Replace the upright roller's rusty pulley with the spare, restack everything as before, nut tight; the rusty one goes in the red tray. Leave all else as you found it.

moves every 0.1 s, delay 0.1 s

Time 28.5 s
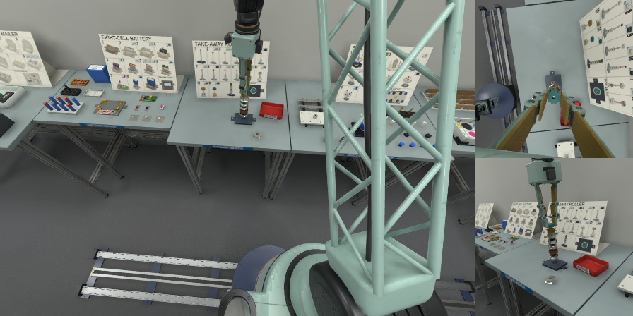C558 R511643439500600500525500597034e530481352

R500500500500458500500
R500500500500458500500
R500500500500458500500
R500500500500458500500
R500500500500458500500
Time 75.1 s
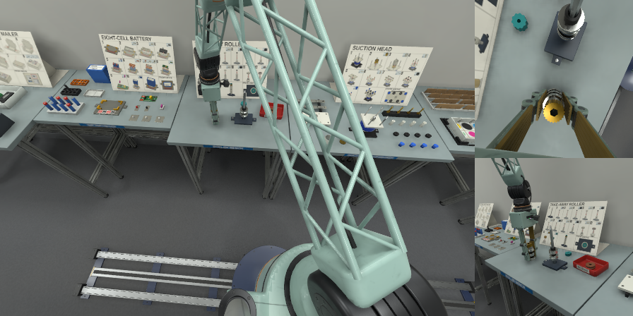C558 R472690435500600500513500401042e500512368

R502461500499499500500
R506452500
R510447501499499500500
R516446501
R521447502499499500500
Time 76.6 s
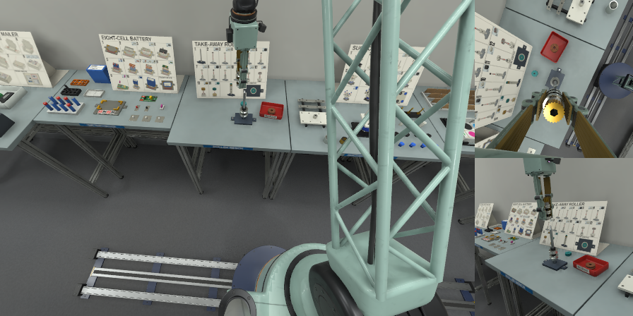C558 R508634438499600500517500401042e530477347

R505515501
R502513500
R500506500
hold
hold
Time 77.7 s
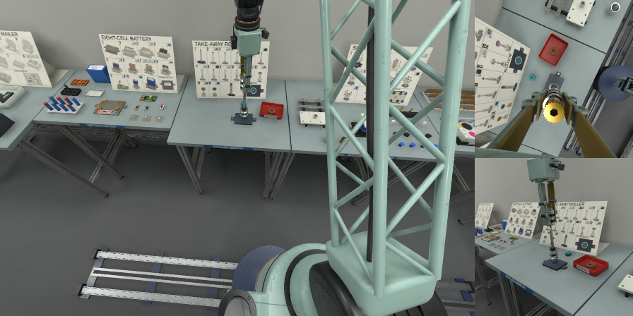C558 R511641439500600500518499402042e530480351

R500504499
R500504500
R500504500
R500505500
R500505500
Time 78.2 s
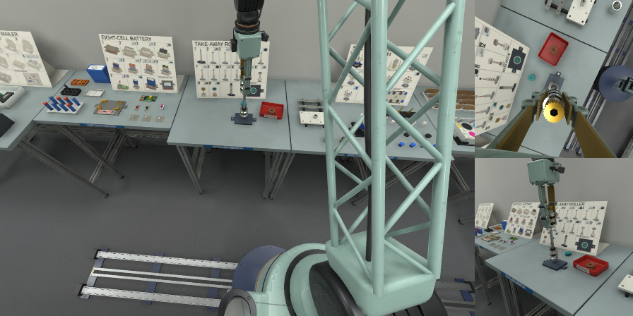C558 R511643439500600499518499402042e530481351

R500505500
R500504500
R500504500
R500504500
R500504500
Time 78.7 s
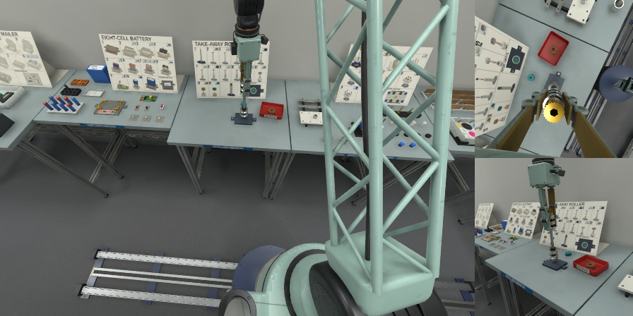C558 R511646439500600500518499402042e530483353

R500502500
hold
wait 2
R500504500
R500510500
R500515500
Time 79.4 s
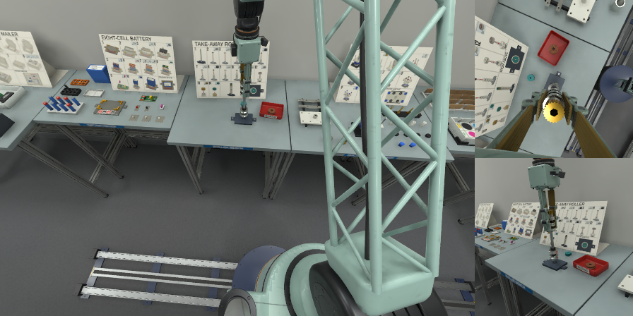C558 R511647439500600500518500402042e530483354

R500517500
R500522500
R500526500
R500527500
R500525500
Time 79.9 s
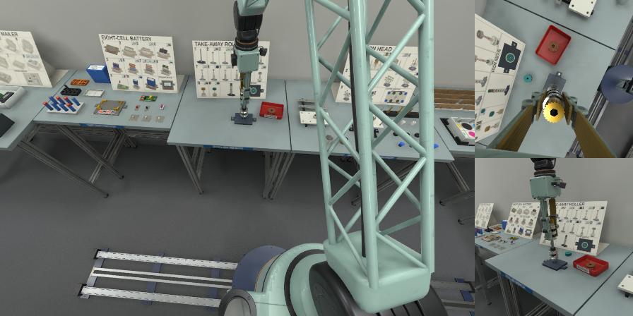C558 R511658439500600499518499402042e528489359

R500521500501500500500
R500513500
R500505500
hold
hold
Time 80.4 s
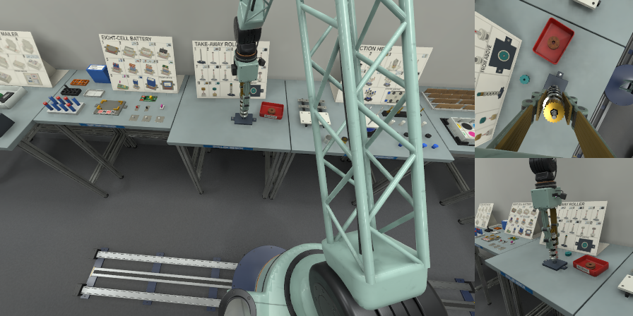C558 R511668439500600500518500402042e527494363

R500501500500500500522
hold
hold
hold
hold
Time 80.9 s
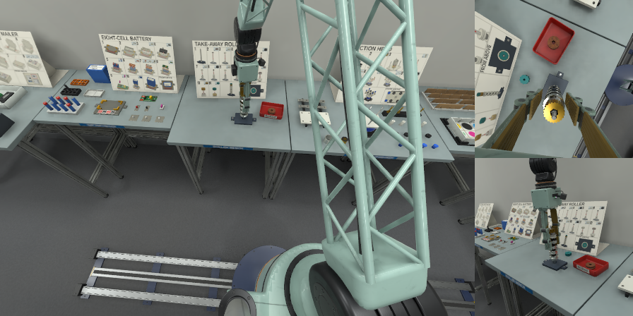C558 R511668439500600500518500402064e527494363

hold
R500493500
R500480500
R500465499
R500453500
R500446500
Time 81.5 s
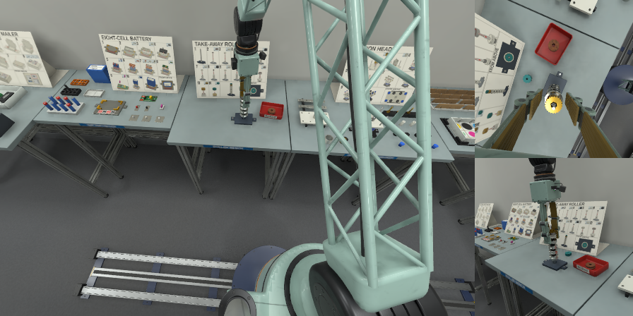C558 R511658439500600501518501402064e528490359

R500445500499498500500
R500454504499493500492
R500469511499485500500
R500488521499478500500
R501507532499474500500
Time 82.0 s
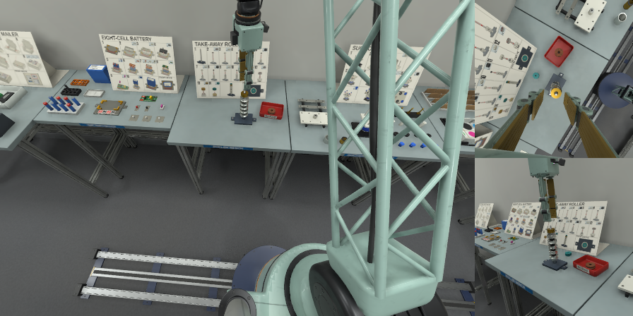C558 R511635442500600501532501405057e531478349

R501520537499471500500
R501529538500469500500
R500534533501468500500
R500539529501468500500
R500545525502468500500
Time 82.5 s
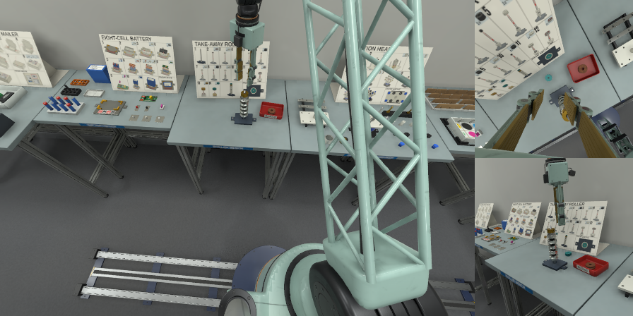C558 R511649460500600498580499440056e530497366

R500550520502469500500
R500554515502470500500
R500557511502471501500
R500551506503475501500
R500540503503481501500
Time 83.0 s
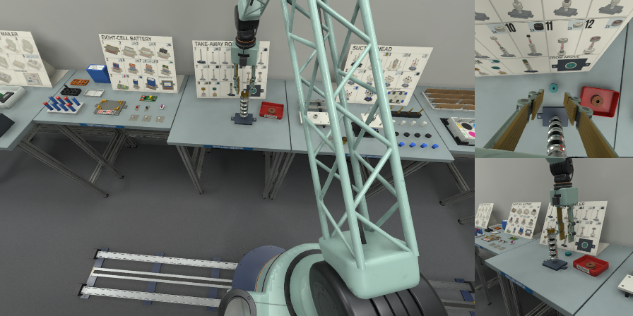C558 R511675467500600498599500488056e528516379

R500525501502488500500
R500513501
R500504500
hold
hold
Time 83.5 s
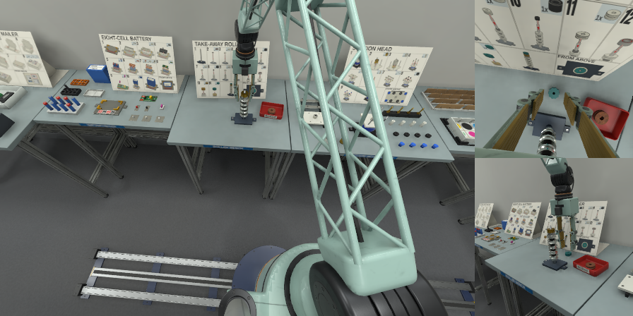C558 R511682468500600499600500498056e528520381

R500510500
R500519500
R500524500
R500520500
R500512499
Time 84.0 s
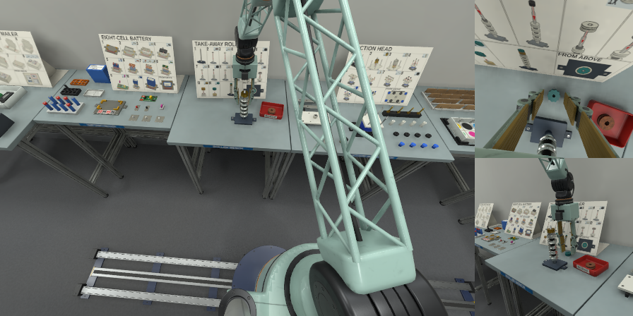C558 R511689468500600499600500498057e527523383

hold
hold
R500499500501500500467
hold
hold
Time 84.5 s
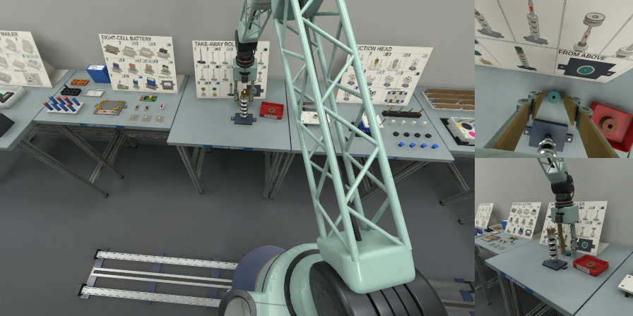C558 R511691468500600500600500498056e527525384

hold
hold
hold
hold
hold
R500489500
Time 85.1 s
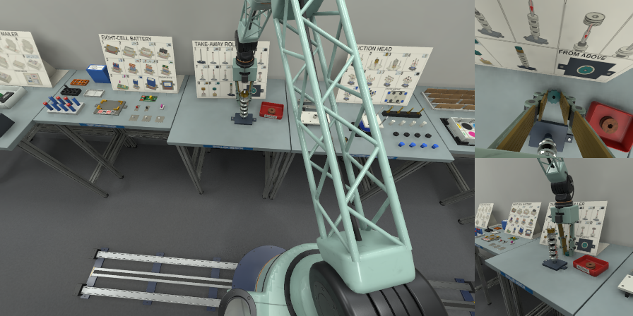C558 R511691468500600500600500498034e527525384

R500477500
R500462498
R500455497499499500500
R500449494
R500447490
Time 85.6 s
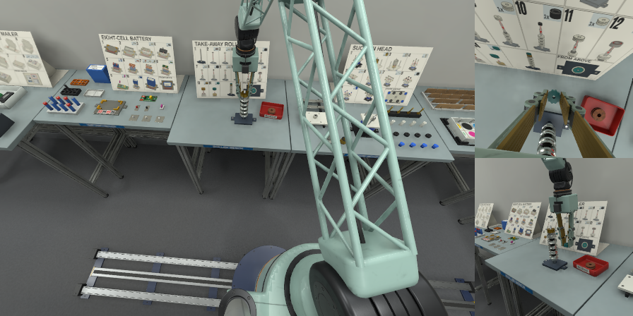C558 R511675467500600501600500499034e528515379

R500449486
R500450482498499500500
R500452477
R499455473498499500500
R499458467
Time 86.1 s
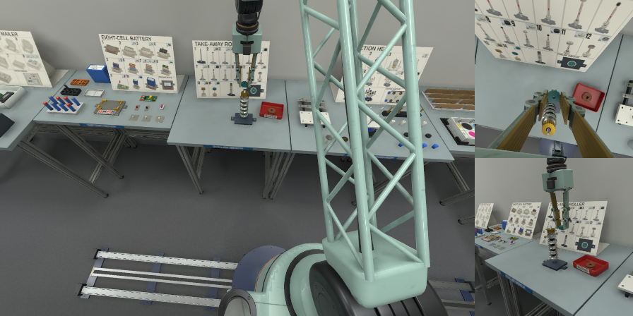C558 R511649458500600501600500500034e530496365

R499463464
R499471465
R499481469497499500500
R500497478
R500511486
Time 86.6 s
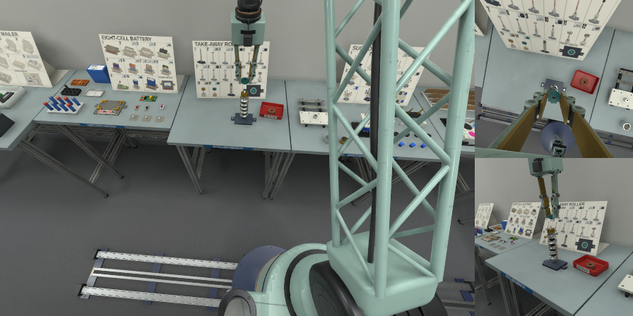C558 R511634441499600502600501501034e531478349

R500517494
R500515498
R500508499
R500503500
hold
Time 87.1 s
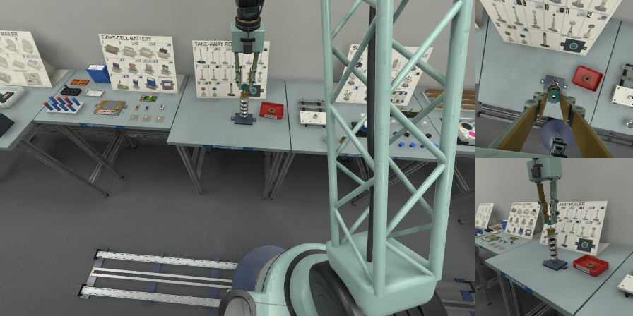C558 R511640439500600499600500501034e531480350

hold
hold
R500501500
R500502499
R500503499
R500504500
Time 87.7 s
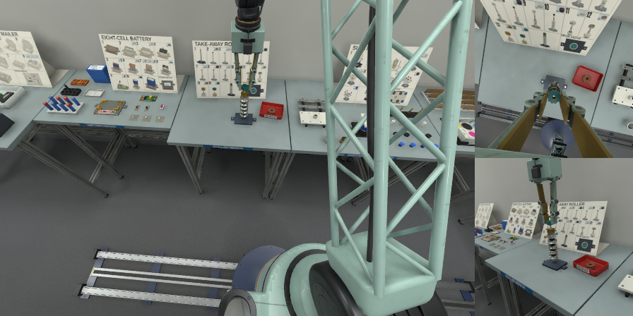C558 R511640439500600499600500501034e531480350

R500505500
R500506500
R500505500
R500504500
R501503500
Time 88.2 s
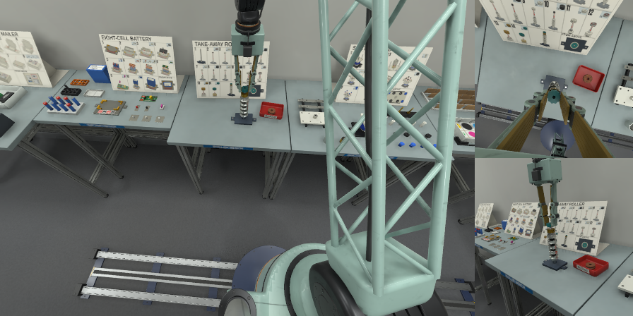C558 R511643439499600499600501501034e530481352

R500500500500500500500
R500500500500500500500
hold
hold
hold
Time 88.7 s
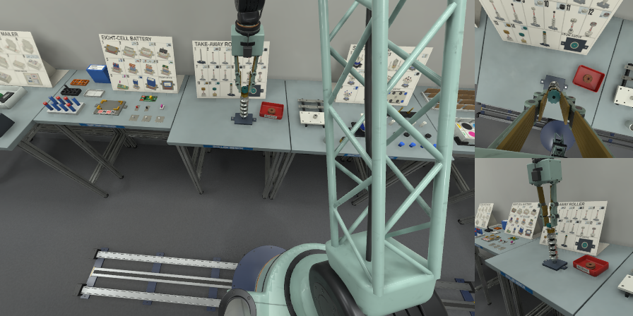C558 R511643439499600499600501501034e530481352

hold
R501500501500516500500
R501500501500533499500
R501500501500542499500
R501500501500542499500
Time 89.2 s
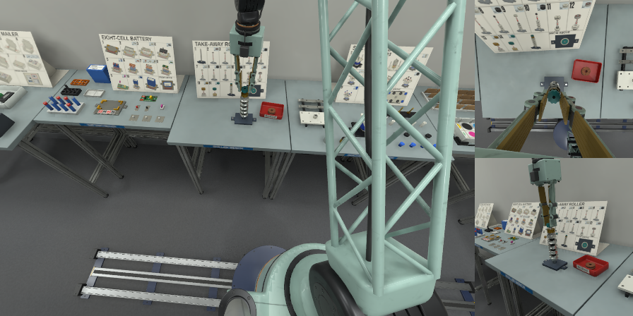C558 R511643439500600499596500471034e530481352

R501500501500542499500
R501500500500542499500
R501500500500542499500
R502500500499542499500
R502500500499542499500
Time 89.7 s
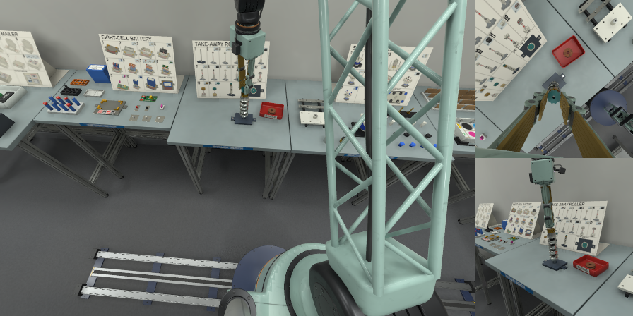C558 R511643439499600500550500413034e530481351

R502500500499543499500
R502500500499543499500
R502500500499543499500
R502500500499543499500
R502500499498544499500
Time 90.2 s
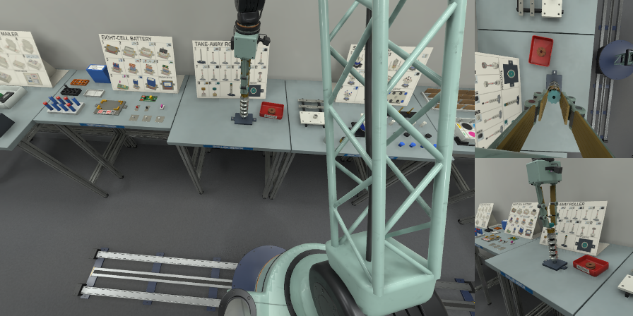C558 R511643439499600500475500403034e531481351

R502500499498544499500
R502500499498543499500
R502500499499543500500
R502500499499544500500
R502500499499544500500
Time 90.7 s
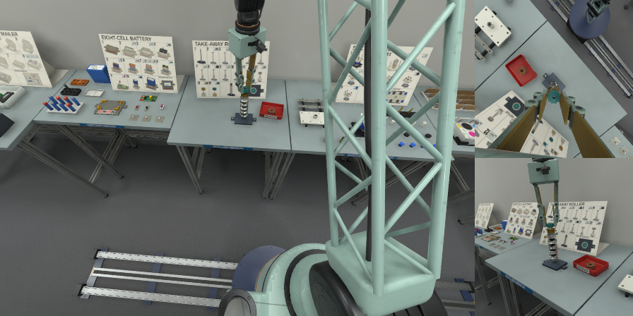C558 R511643439499600500414499449034e530481352

R501500499498543500500
R501500499499543500500
R501500499499544500500
R501500499499544500500
R501500499499543500500
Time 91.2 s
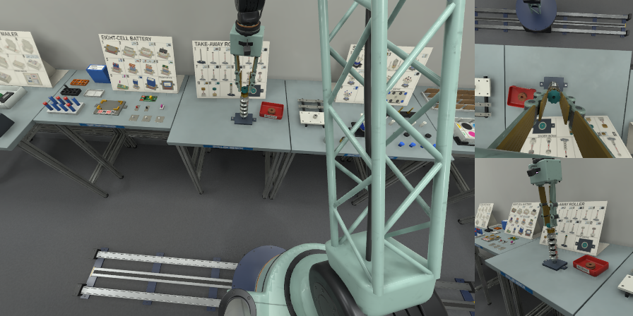C558 R511643439499600499403499525034e530481352

R501500499499543500500
R501500499499542500500
R500500499499542500500
R500500499500542500500
R500500499500541499500
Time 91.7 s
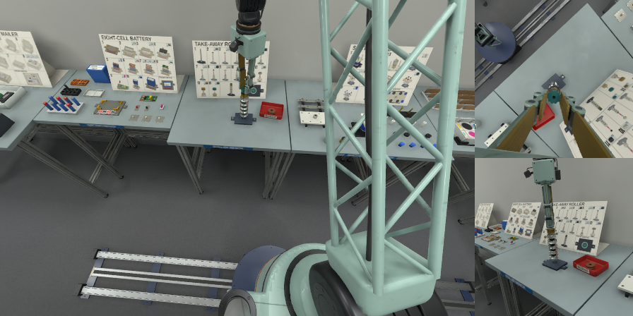C558 R511643439499600499449500586034e531481352

R500500499499541500500
R500500499499541500500
R500500500499541500500
R500500500499541499500
R500500500499542500500
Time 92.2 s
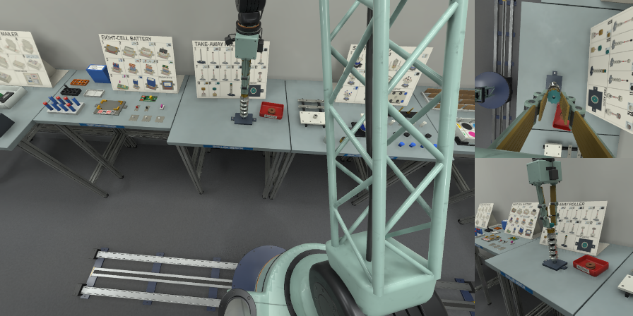C558 R511643439499600500521500598034e531481351

R500500500499541500500
R500500500499541500500
R500500500499541500500
R500500500499541500500
R500500500499530500500
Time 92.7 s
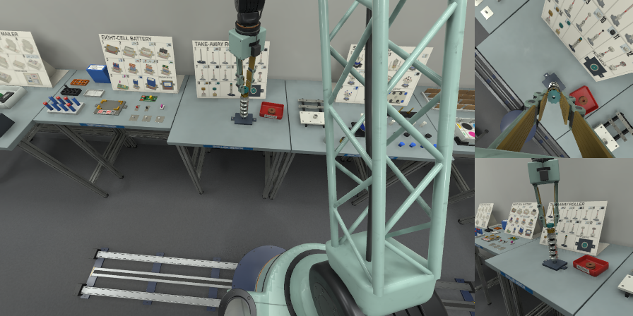C558 R511643439500600500586500551034e530481351

hold
hold
R501500501500500501500
hold
R500500500500500500500
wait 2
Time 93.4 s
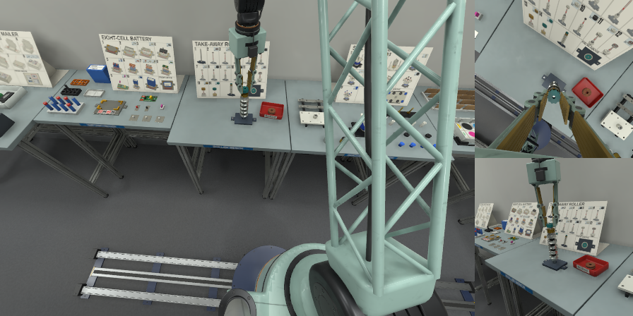C558 R511643439500600500591500540034e530481352

hold
hold
R500500500
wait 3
R500500500500495500510
R501500500500487501500
R501500501500475501500
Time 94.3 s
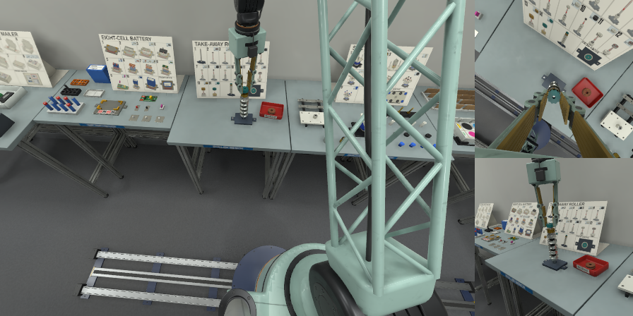C558 R511643439500600500589500545038e530481351

R500500501500464501500
R499500500500459500500
R500500500500458500500
R501500500500458500500
R501500500500458500500
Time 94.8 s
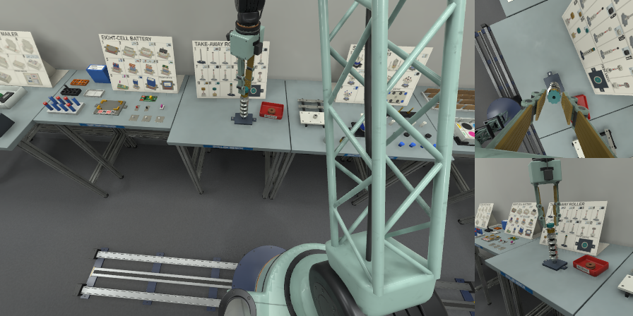C558 R511643439499600500549501587044e531481352

R500500500500458501500
R499500500500458501500
R500501500500458500500
R500501500501458500500
R500500500501458500500
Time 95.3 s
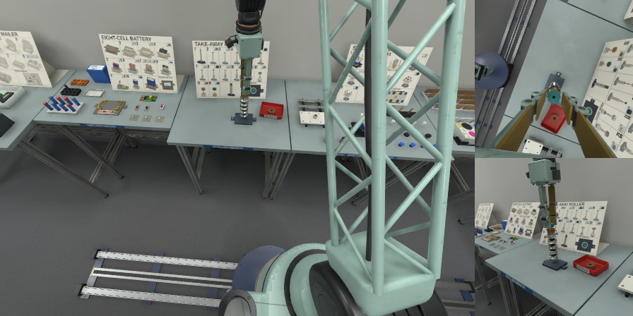C558 R511643439499600499475501597044e531481352

R501500500500459500500
R500500500500459500500
R500500500500458501500
R500499500500458501500
R500500500500458500500
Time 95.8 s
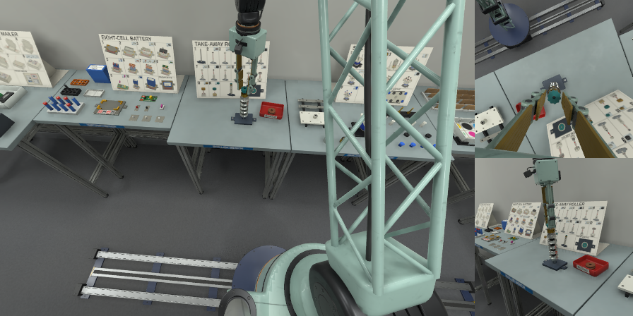C558 R511643439499600499415500553044e531481352

R500501500500458500500
R500500500500458500500
R500500500500458500500
R500500500500459500500
R500500500500459500500
